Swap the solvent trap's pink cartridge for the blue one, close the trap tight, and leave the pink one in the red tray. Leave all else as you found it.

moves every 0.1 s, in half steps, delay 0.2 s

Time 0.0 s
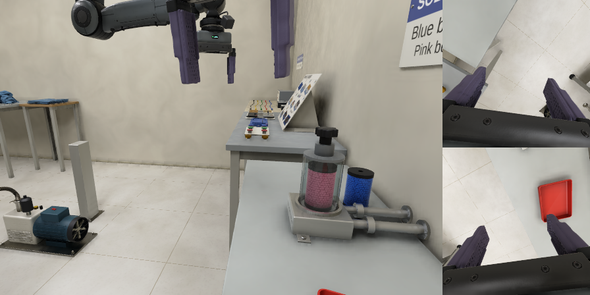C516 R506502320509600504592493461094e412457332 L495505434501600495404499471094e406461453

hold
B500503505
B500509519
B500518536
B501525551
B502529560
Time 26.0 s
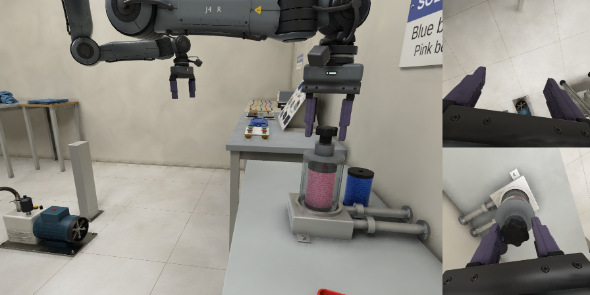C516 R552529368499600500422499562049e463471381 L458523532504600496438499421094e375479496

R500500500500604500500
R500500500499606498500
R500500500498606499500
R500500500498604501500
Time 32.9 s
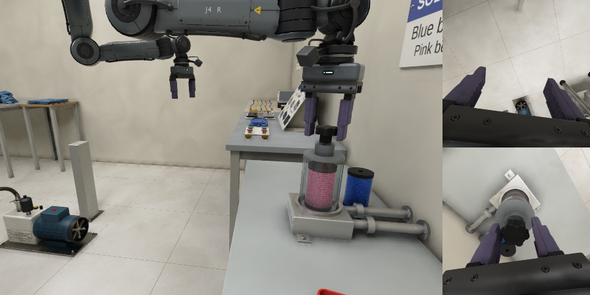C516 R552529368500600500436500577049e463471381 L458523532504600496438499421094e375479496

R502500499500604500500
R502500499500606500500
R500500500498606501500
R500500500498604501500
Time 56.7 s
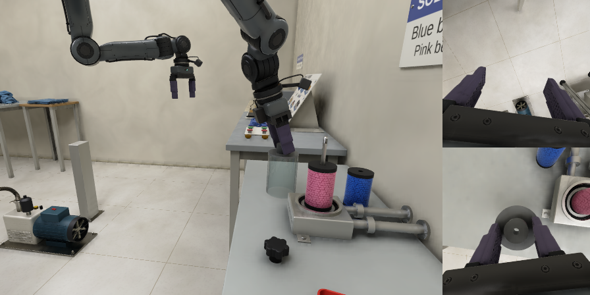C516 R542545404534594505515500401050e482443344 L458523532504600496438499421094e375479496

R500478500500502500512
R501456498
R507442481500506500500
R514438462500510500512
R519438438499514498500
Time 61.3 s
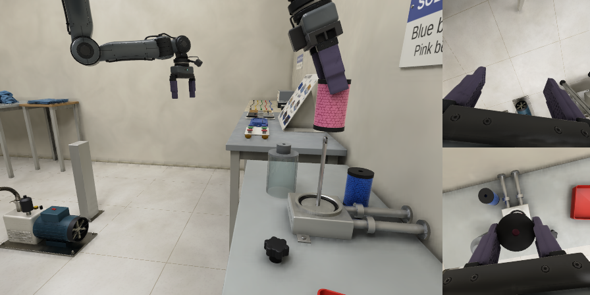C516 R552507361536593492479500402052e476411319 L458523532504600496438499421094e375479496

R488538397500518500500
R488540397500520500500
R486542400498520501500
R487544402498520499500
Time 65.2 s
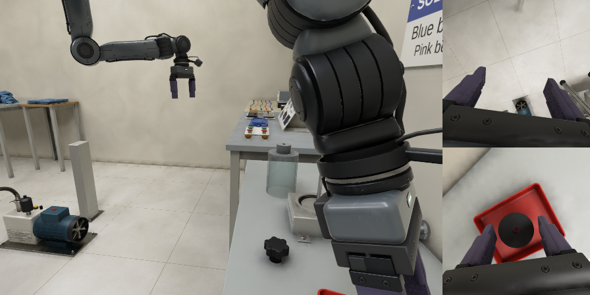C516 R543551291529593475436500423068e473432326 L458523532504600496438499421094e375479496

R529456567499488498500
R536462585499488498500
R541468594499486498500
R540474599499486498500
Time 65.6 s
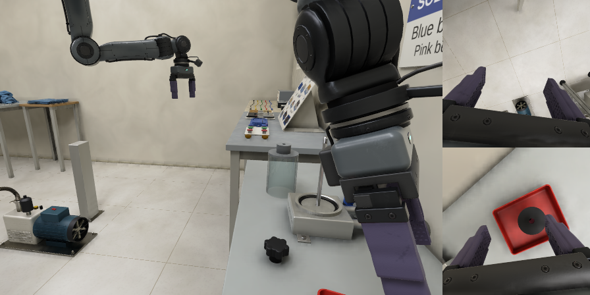C516 R548541302532592478442500419088e473423321 L458523532504600496438499421094e375479496

R543478600501486498500
R542482598501486498500
R542486598499486496500
R543488600499486496500
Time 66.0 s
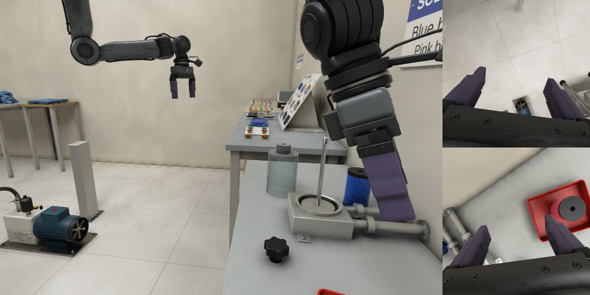C516 R557535324536592481451501413088e476424324 L458523532504600496438499421094e375479496

R543492600499486498500
R543496600499486496500
R543500600499486496500
R541504600499486496500
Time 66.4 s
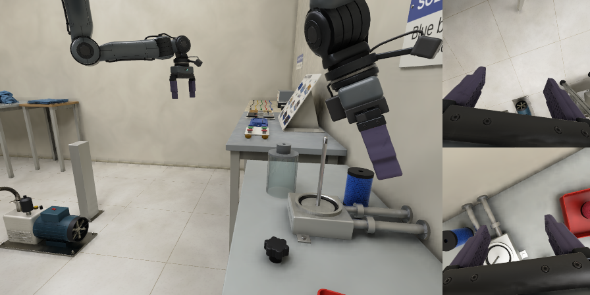C516 R567533346540591485461502408088e481429332 L458523532504600496438499421094e375479496

R543508600497486497500
R542516598497486497500
R539524595499486496500
R533534582498488494500
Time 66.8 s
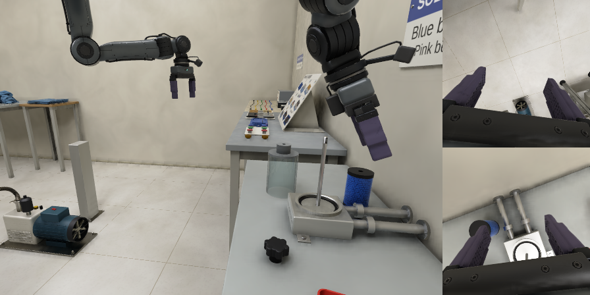C516 R576534368543589487471501404088e488437345 L458523532504600496438499421094e375479496

R528544565498488494500
R517546541499490496500
R508540520499494498500
R502524506
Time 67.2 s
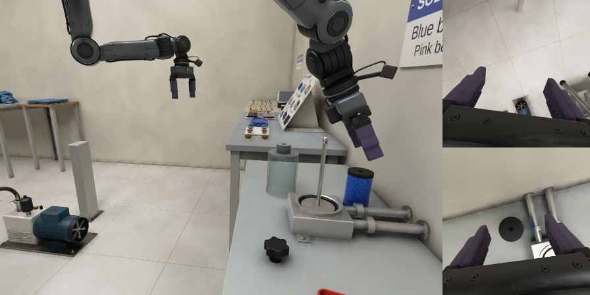C516 R583542384547588491480501402088e492443361 L458523532504600496438499421094e375479497

hold
hold
hold
R498514499501500502490
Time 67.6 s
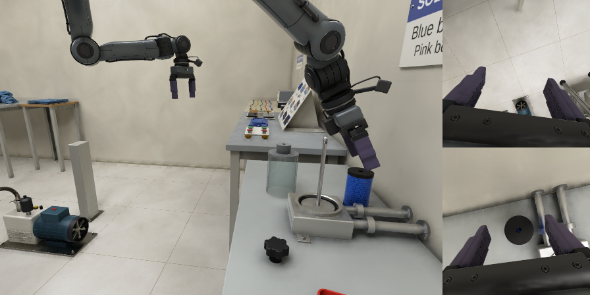C516 R584546386548587491482500402088e492444364 L458523532504600496438499421094e375479496

R497530497499500504500
R498538501499500504500
R501538502501500504500
R502534499
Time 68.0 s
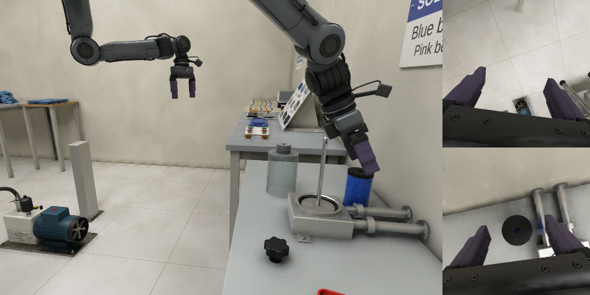C516 R583551385546588491482500402088e493446371 L458523532504600496438499421094e375479496

R500528500
R498516501
R498506501500500500462
hold
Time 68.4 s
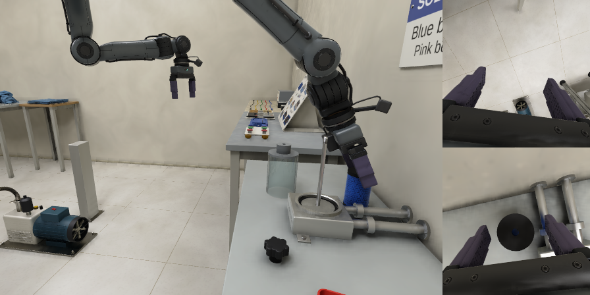C516 R583558386545589492482500402079e494447387 L459523532504600496438499421094e375479496

hold
hold
hold
R500500500500500500493
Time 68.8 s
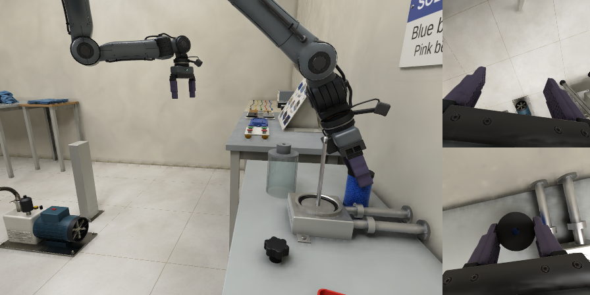C516 R583558385545589492482500402054e494447388 L459523532504600496438499421094e375479496

R500500500500500500504
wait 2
R508484500499500498490
R502474499500500500500
R494464495
R493442498
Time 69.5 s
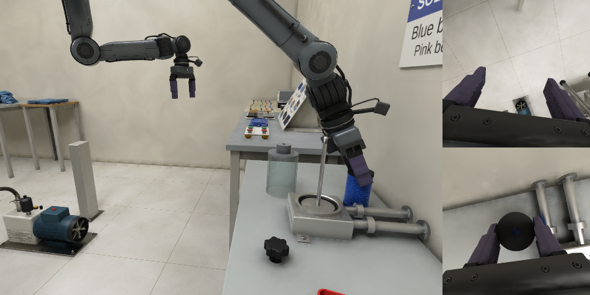C516 R584556386545589491482500402054e494446378 L458523532504600496438499421094e375479496

R494418500
R492404494500498500500
R484402488
R474402485
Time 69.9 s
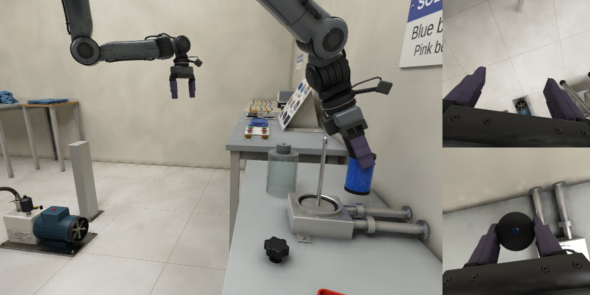C516 R582542385545589492482500402053e493440357 L458523532504600496438499421094e375479496

R467406481500498500500
R457414475
R449420470501498502500
R439430464
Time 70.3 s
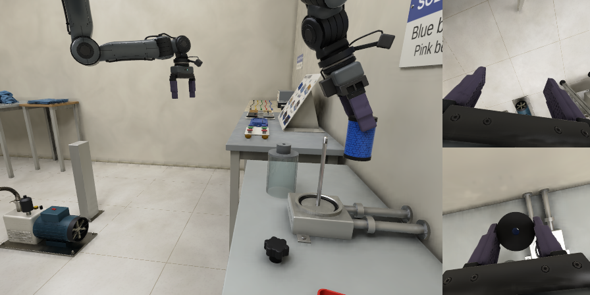C516 R575521381545589492483499401053e489429339 L458523532504600496438499421094e375479496

R434442462
R434462462502498499500
R441482466
R457500475
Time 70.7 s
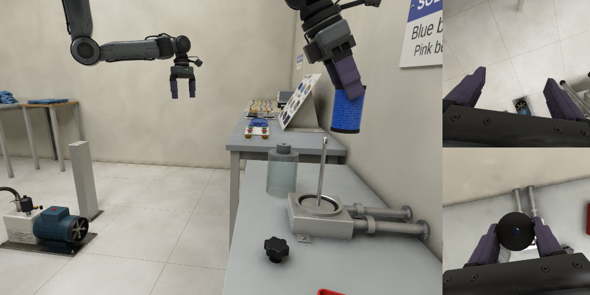C516 R562507373545589492484500401053e481416325 L458523532504600496438499421094e375479496

R475512487
R490512495
hold
hold
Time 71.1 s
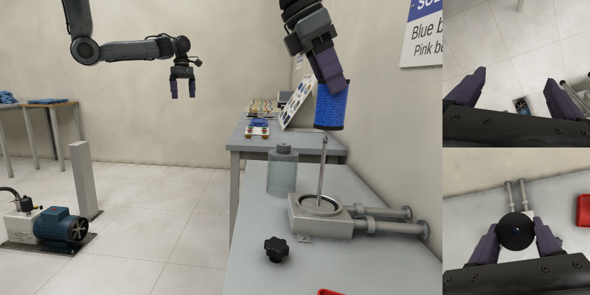C516 R553508368545589493485500401053e478412321 L458523532504600496438499421094e375479496

hold
R500508500
R500516500
R500520500
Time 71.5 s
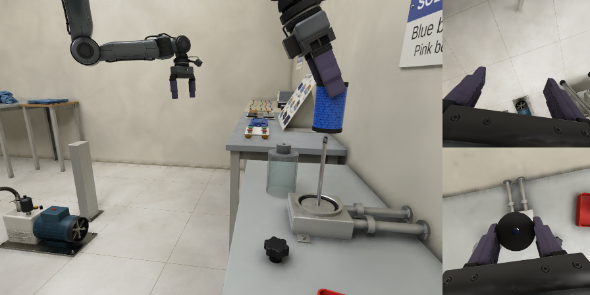C516 R553508368545589493485500401053e478413321 L458523532504600496438499421094e375479496

R502520501
R500530500
R500540500
R498554501
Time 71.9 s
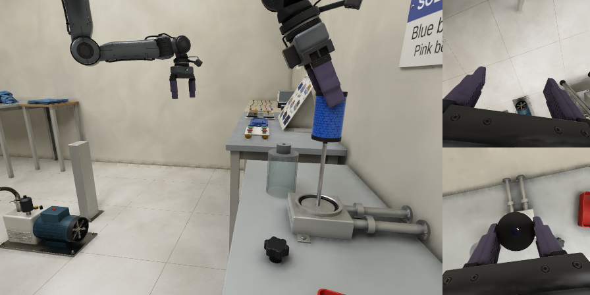C516 R554514368545589493485500401053e478416322 L459523532504600496438499421094e375479496

R500562500
R500568500
R500568500
R498568501
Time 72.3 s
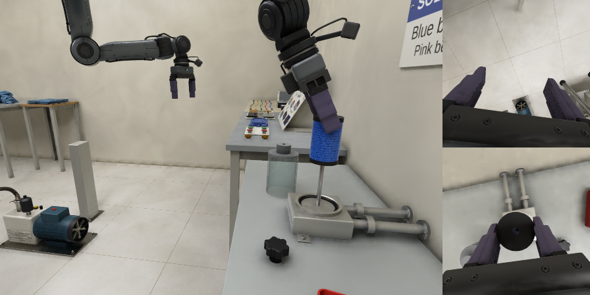C516 R554527368545589493485500401053e479423325 L458523532504600496438499421094e375479496

R500566500500500500500
R499560498
R500552500
R498538501
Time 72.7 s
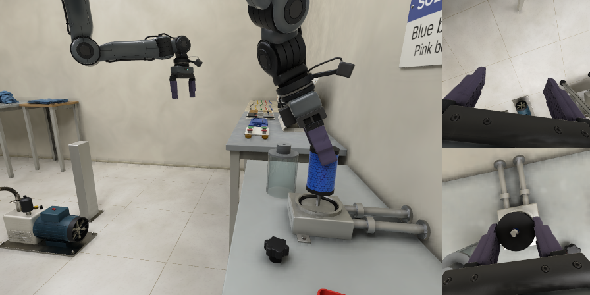C516 R553542368545589493485500401053e479432331 L458523532504600496438499421094e375479496

R498522501
R501510498
hold
R498502501
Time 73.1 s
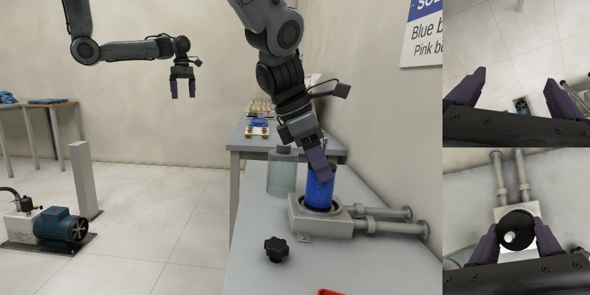C516 R553548368545589493485500401053e479436333 L459523532504600496438499421094e375479496

hold
R498504501501500502516
R498502501
hold
hold
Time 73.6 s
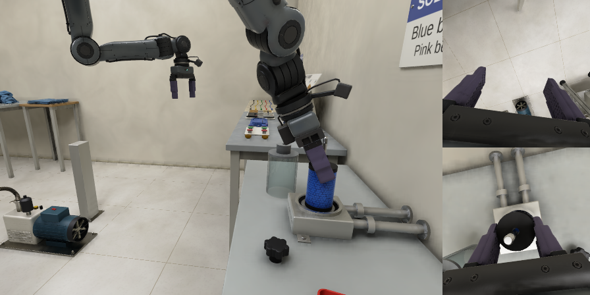C516 R554548368545589493485500401053e479436333 L459523532504600496438499421094e375479496

hold
hold
hold
hold
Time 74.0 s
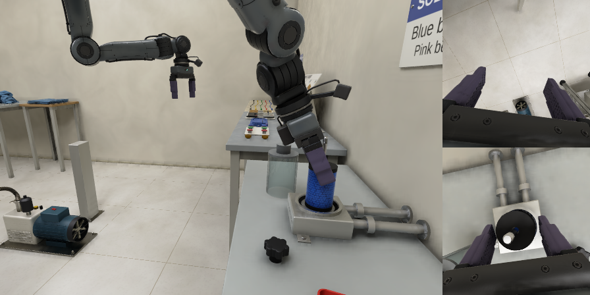C516 R553548368545589493485500401069e479436333 L458523532504600496438499421094e375479496

R500476500500500500509
R501450502500498500500
R501422504499494502500
R497408511499490504490
R493412525500486506500
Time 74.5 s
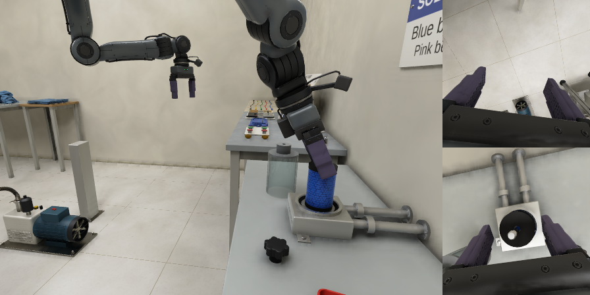C516 R553541368544589494486500401078e479430329 L458523532504600496438499421094e375479496

R487426540500486506500
R483450555500488506500
R479476569500488506500
R476504585500486506500
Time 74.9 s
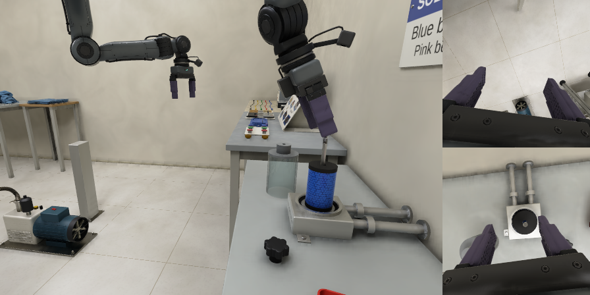C516 R551523375542591498496499400068e480422326 L459523532504600496438499421094e375479496

R472526594500484506500
R470546593500484506500
R474556581500484506500
R481554556501486504500
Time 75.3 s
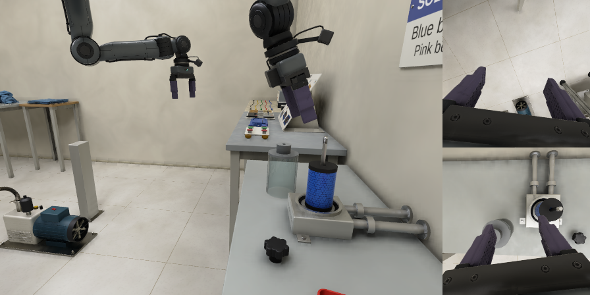C516 R546525394537593502507499400068e483431334 L458523532504600496438499421094e375479497

R490544530501492502500
R495526510501496502500
hold
hold
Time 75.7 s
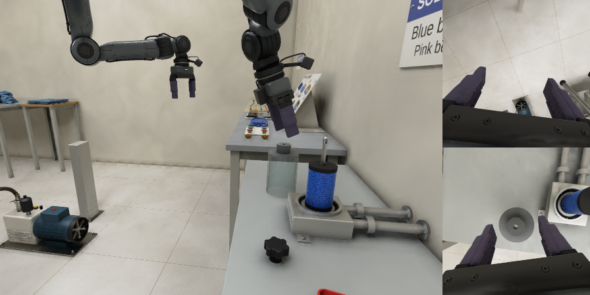C516 R542536404534594505515500401068e484437341 L458523532504600496438499421094e375479496

hold
R500518500500500500490
R502538499
R498544501
